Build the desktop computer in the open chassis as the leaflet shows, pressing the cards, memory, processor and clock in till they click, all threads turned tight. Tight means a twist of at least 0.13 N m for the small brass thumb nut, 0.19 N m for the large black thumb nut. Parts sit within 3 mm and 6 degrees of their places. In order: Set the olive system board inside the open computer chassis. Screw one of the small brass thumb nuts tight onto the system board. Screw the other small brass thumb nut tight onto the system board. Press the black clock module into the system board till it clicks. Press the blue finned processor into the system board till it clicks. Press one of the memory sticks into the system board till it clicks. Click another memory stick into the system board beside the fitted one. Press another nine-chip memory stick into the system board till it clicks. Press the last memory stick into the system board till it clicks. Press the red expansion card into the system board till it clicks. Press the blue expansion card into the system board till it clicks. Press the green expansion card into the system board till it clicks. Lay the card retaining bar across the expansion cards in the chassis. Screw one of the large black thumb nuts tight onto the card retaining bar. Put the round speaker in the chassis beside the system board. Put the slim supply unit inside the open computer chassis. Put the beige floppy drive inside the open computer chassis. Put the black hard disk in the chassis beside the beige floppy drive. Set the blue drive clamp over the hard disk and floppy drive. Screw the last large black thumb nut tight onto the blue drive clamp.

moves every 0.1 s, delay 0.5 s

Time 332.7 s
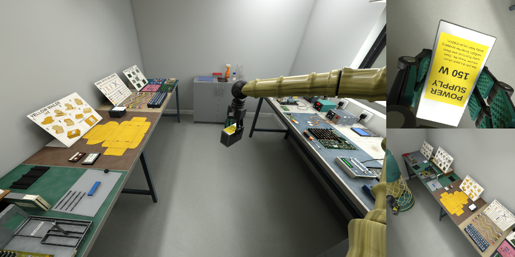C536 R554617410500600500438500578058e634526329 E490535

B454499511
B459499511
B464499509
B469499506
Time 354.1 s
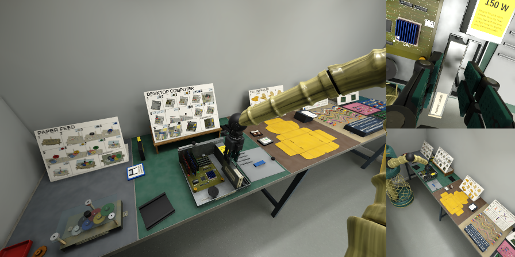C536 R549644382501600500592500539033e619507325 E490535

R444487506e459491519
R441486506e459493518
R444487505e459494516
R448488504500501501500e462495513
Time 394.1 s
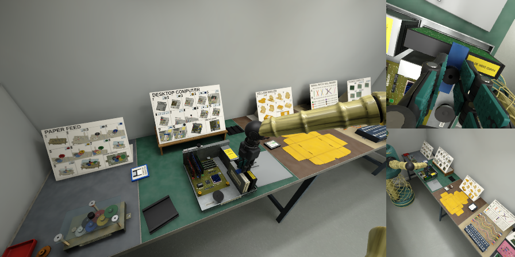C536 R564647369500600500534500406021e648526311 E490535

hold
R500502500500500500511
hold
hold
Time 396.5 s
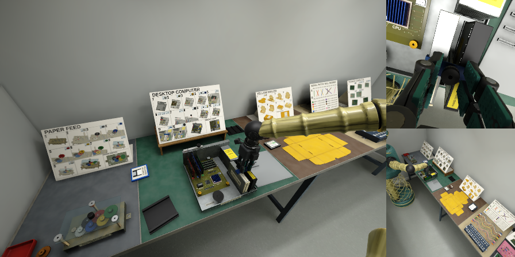C536 R564647369500600499589500545032e652533310 E490535

R499500500500449500500
R500500499500449500500e503506499
R500499500500449500500
R500499499500449500500e503506499
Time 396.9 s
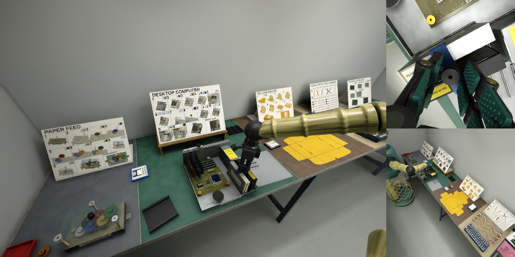C536 R564647369500600499532501595032e654535310 E490535

R499499500500449500500
R499500500500449500500e503506499
R499500500500449500500
R499500499500449500500e503505499
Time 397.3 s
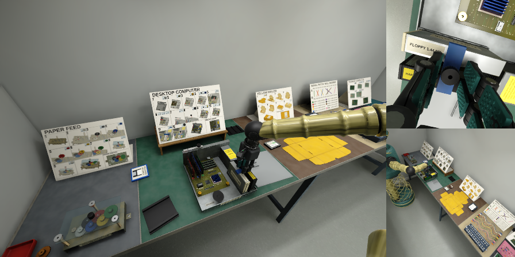C536 R564647369500600500457500590032e655538309 E490535

R499499500501449500500
R500500500500455500468
R500500500500475500500
R499499500500492500500
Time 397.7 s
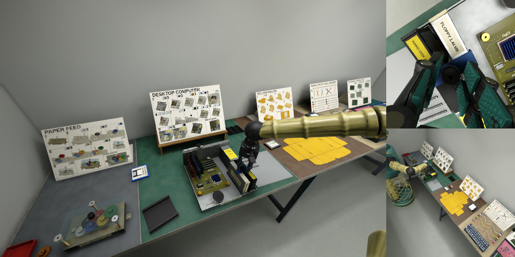C536 R564647369500600500406500534032e656540309 E490535

R500499500
hold
hold
R500499500500522500500e501502499
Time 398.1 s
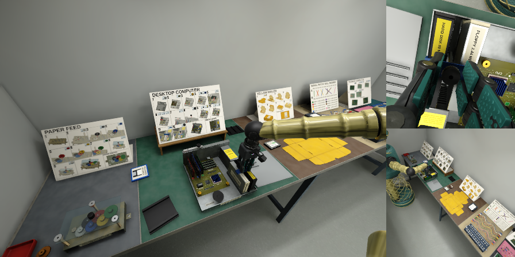C536 R564647369500600500406500467022e656541309 E490535

R500499500500544500500
R500499500500551500500e499497500
R500499500500551500500
R500499500500551500500e499497500
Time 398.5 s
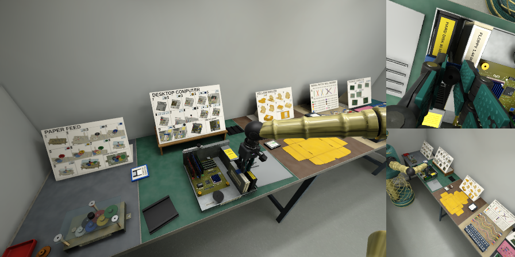C536 R564647369500600500407500464021e656541309 E490535

R499499500500551500500
R499499500500551500500e497495501
R499499500500551500500e498497501
R499499500500552500500
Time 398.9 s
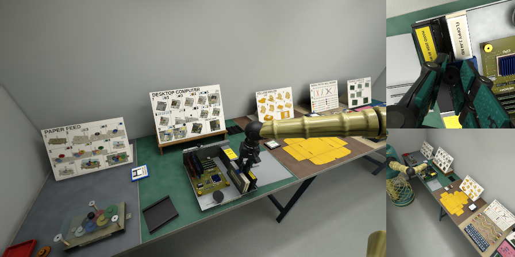C536 R564647369500600500403500524021e656541309 E490535

R500499500500551500500e497495501
R499499500500551500500
R499499500500551500500e488479503
R499499500500551500500
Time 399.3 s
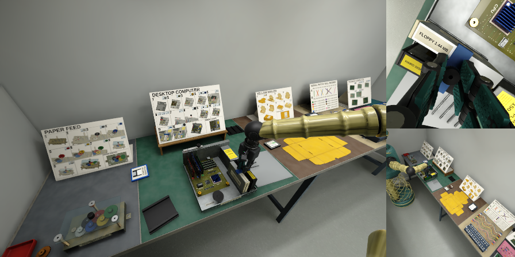C536 R564647369500600500447500585021e655538310 E490535

R499499500500551500500
R500499500500552500500e494490501
R500499500499552500500
R500499500500551500500e495492501
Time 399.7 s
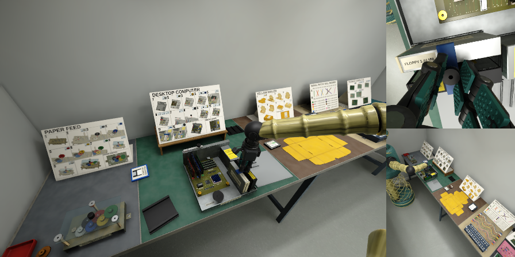C536 R564647369500600500522500598021e654536310 E490535

R500499501500551500500
R500499501500551500500e494491501
R500499501500551500500
R500499500500551500500e494489500
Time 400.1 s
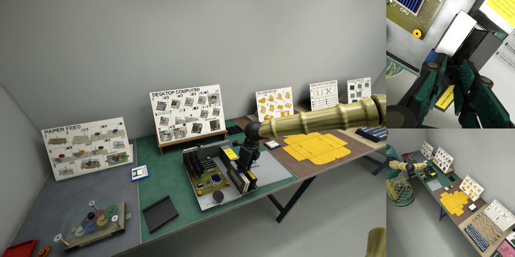C536 R564647369500600500584500554021e650528311 E490535

R500499500500551500500
R500499500500551500500e492488501
R500499500500551500500
R500499500500551500500e490486501
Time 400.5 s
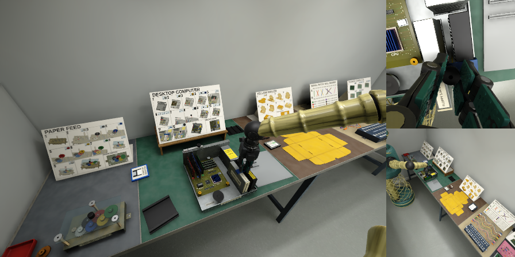C536 R564647369500600499598500481021e647524312 E490535

R500499500500552500500e489486501
R500499500500553500500e486484501
R500499500500541500500
R500499500500520500500
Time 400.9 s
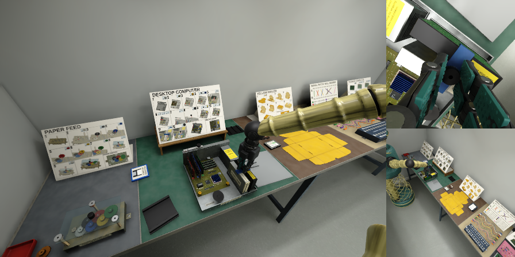C536 R564647369500600499557499418021e643519312 E490535

hold
hold
R500499500500500500511
hold
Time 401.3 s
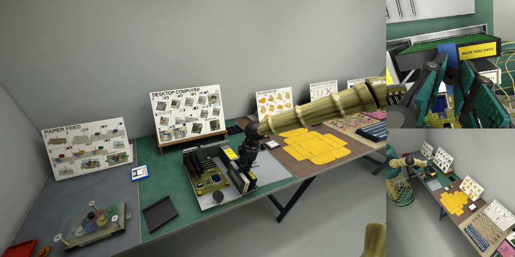C536 R564647369499600500484499401021e637512313 E490535

hold
R500500499500499500500
R499500500500496500500e504504500
R499499500500477500500e510510499
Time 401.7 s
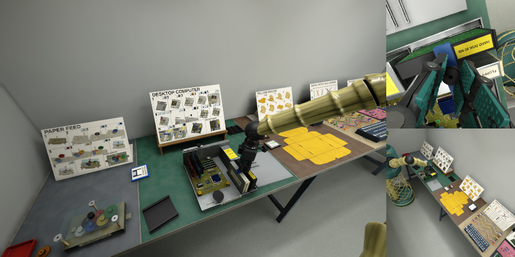C536 R564647369500600500473500404021e635510313 E490535

R500499499500457500500e514515498
R500500499500449500500e515517497
R499500500500449500500e513517498
R499500500500449500500
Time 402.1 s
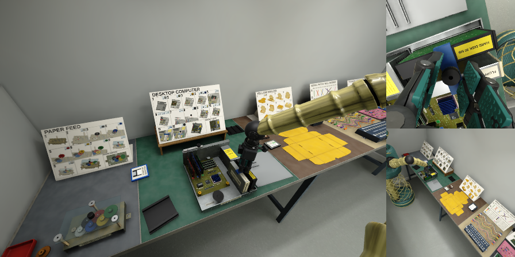C536 R564647369500600500474500403032e635510313 E490535

R499500500500449500500e511514498
R500500499500449500500
R500500500500449500500e510513498
R499499500500449500500
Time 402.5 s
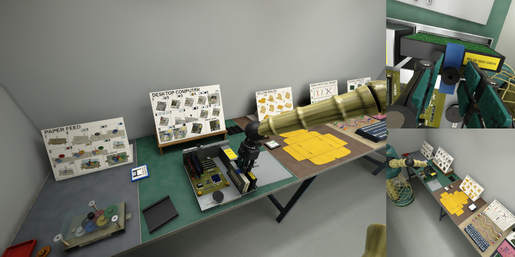C536 R564647369500600500535500406032e640515312 E490535

R499500500500449500500e508511499
R499500499500449500500
R500500499500449500500e507510498
R500499500501449500500
